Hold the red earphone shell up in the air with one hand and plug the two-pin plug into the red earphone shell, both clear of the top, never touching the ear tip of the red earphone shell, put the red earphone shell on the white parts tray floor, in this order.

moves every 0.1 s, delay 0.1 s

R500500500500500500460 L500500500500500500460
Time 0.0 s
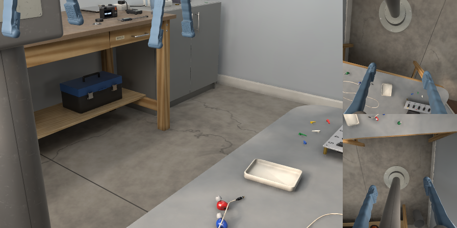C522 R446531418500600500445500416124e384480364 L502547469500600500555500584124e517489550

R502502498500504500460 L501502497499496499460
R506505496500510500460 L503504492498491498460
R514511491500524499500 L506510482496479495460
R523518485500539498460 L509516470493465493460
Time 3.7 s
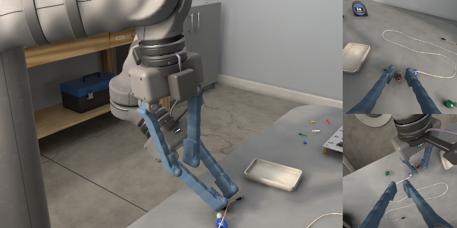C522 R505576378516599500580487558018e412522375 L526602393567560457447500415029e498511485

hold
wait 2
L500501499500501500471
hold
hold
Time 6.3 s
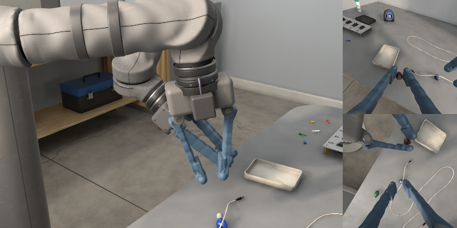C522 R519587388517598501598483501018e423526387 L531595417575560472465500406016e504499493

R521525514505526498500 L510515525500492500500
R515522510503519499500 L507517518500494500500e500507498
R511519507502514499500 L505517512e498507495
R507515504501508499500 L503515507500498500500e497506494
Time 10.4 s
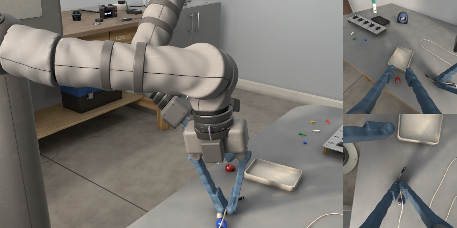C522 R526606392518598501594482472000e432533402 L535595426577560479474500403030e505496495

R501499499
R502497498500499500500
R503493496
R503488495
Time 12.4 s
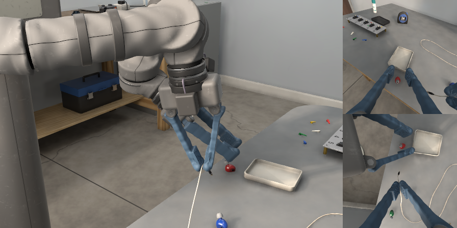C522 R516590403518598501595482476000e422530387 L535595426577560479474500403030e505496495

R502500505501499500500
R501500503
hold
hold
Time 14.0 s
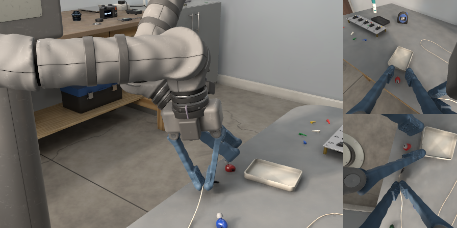C522 R517603405518598502596483477000e423535390 L535595426577560479474500403030e505496495

R499506499499500500516
R500504500
hold
R500501500
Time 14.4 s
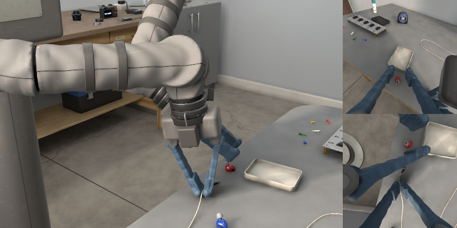C522 R517606404518598502596483477000e423537390 L535595426577560479474500403030e505496495

hold
hold
R499501500 L500500500500500500540
R499497500 L500500500500500500540
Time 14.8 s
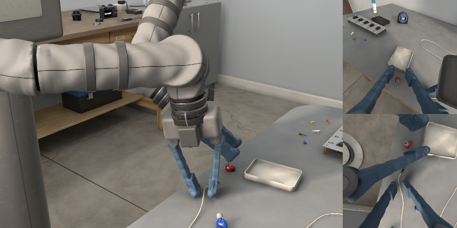C522 R517606404518598501596483477016e423536390 L535595426577560479474500403030e505496495

R499492501501501500500 L500499501501500500540
R501486502501507501500 L499497505502504501540
R502484504502515503500 L499495510503508503540
R504488508503527507500 L498497515505516506540
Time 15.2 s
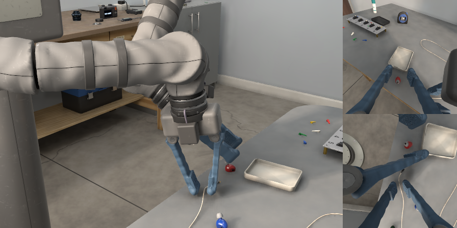C522 R517604404518598502595483475016e423536390 L535594426577561479473501404054e505496496

R505493512504537510500 L498502516507522509540e519484544
R505500514503544512500e530485536 L497510515508527510540
R505504514502545512500 L495517513507528510533e520503551
R504507510501536509500 L495520509505522507500e518516543
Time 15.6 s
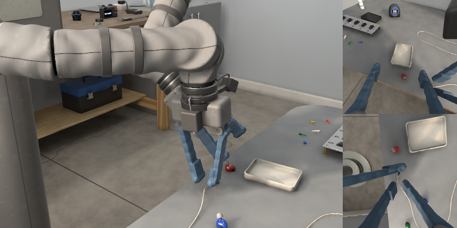C522 R518601408508600501580494441016e430532398 L534595431566568468453504412111e511491508

R502507507500523506500 L496520505503514504500e514524532
L498513501501507502500
R500502501499504501500 L499507500
hold
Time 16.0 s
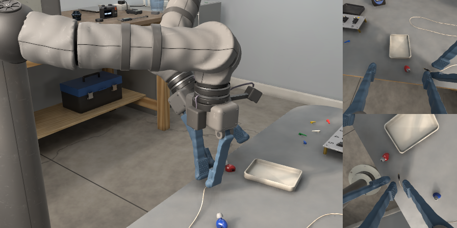C522 R519603410500600500557501418016e436529408 L533601434554574460436505424124e515497520

hold
hold
R500501500500500500496 L502500498500501500500
L504500495e501506503
R500502500500501500500 L507500491500501500500e502510504
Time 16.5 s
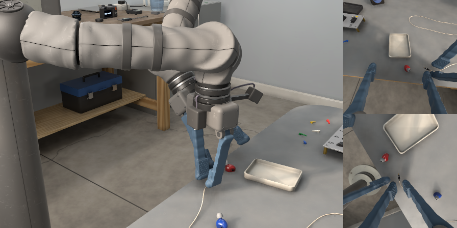C522 R519603410500600500556500417016e436529408 L533602434553574459435504424124e516498521

R500503500500502500500 L509500489500501500500e502511503
R500503500 L511500487500502500500
R500503500500502500500 L512500487500502500500
R500504500500502500500 L512501487500502500500
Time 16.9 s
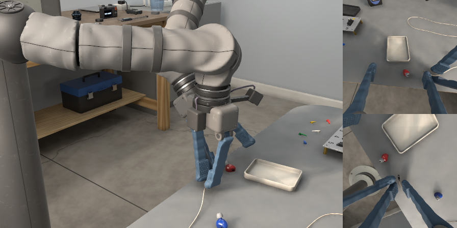C522 R519604410500600500555500416012e436530408 L535602430552574458434505425124e516501521

R500505500 L510501487500502500500
R500504500 L508502490
R500503500500501500500 L505502493
R500502500 L503502496499501500500
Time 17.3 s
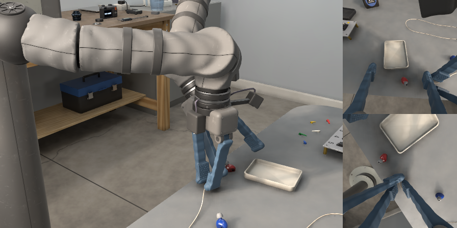C522 R519605410499600500553500415012e436530409 L539602426551574457432505427124e516503519

L502500498
hold
L500500500500500500500
hold
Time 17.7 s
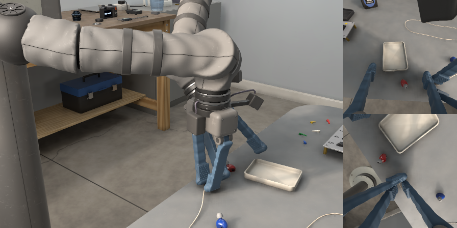C522 R519606410499600500553500415012e436531409 L540602425551574456432504427124e516503519

hold
R500501501 L500502500
R500503501 L500503501
R501504501 L499504501
R500504500500500500496 L499505502
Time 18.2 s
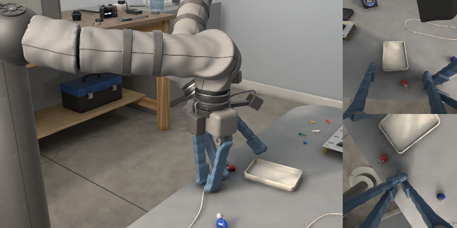C522 R519606411499600500553500415012e436531409 L540603425551574457432504427124e516504519

R500504500
hold
R500504499
hold
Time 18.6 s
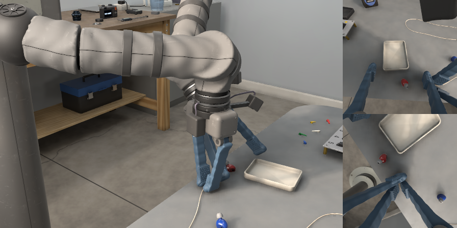C522 R519607411500600500553500415006e437531410 L540603425551574456432504427124e516504520

R500504500500500500495
hold
hold
hold
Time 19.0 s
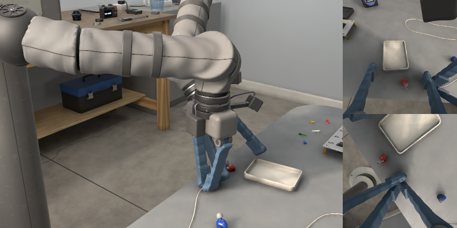C522 R519607411500600500553500415000e437531410 L540603425551574456432503427124e516505520

hold
hold
R500503500500500500514
R500501500
R500500500
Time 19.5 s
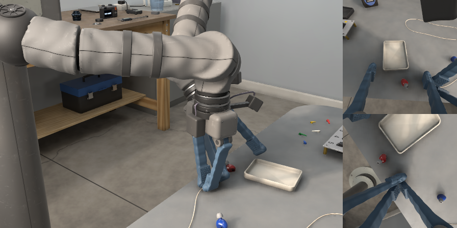C522 R519607411500600500553500415003e436531410 L540603425551574456432503427124e516505520

R499500502
R499500503
hold
hold
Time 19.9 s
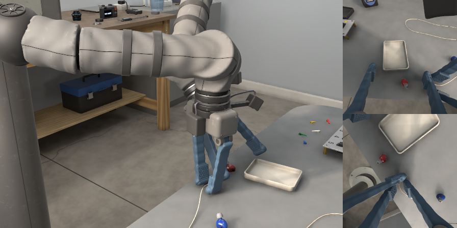C522 R519606410500600500553500415020e436531409 L540603425551574456432503427124e516505520

R500500500
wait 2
R500501500500500500488
R500502500
R500503500
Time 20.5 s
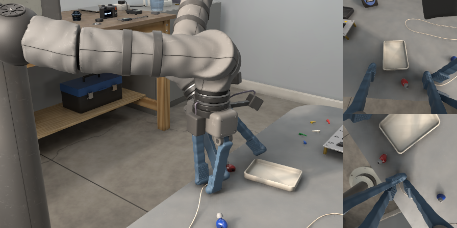C522 R519606411500600500553500415020e436531409 L540603425551574456432503427124e516505520

R500504500
R500505500
R500505499
R500504499500500500495
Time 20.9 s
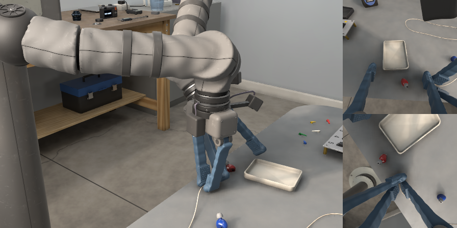C522 R519607411500600500553500415006e436531409 L540603425551574456432503427124e516505520

hold
hold
hold
hold
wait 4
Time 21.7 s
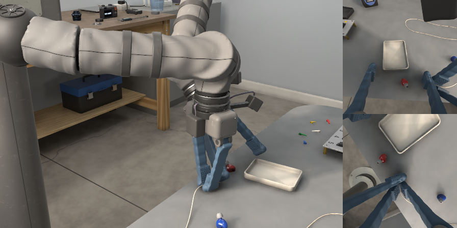C522 R519607411500600500553500415000e436531409 L540603425551574456432503427124e516505520

hold
hold
hold
hold
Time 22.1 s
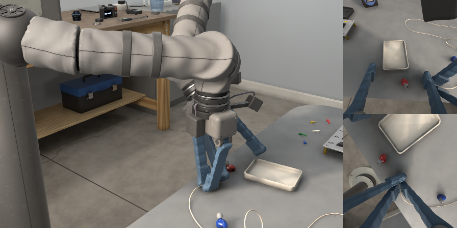C522 R519607411500600500553500415000e436531409 L540603425551574456432503427124e516505520

hold
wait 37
R500502500 L500498501
R500501500 L499494503
R500498500 L491493511501499499500e500489503
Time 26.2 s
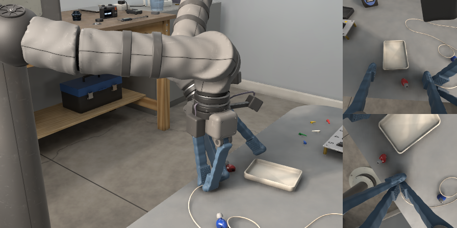C522 R519607411500600500553500415000e436531409 L540603426551574456432504427124e516504520

R500496500 L483493520501497500500e501488507
R500494500 L480497523500496500500e501491507
R500494500 L483499519e501494506
L490501512500498500500
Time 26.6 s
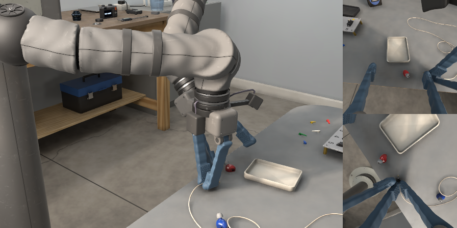C522 R519606411500600500553500415000e436531409 L535601432552574458434504425124e516501522

R500497500
hold
hold
hold
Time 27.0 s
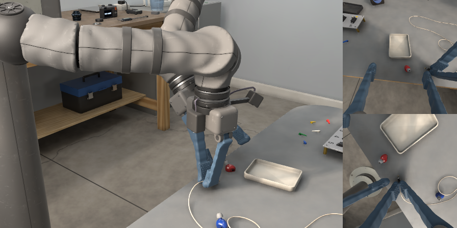C522 R519605411500600500553500415000e436530408 L533601434553574459435504424124e517500523

hold
hold
hold
hold
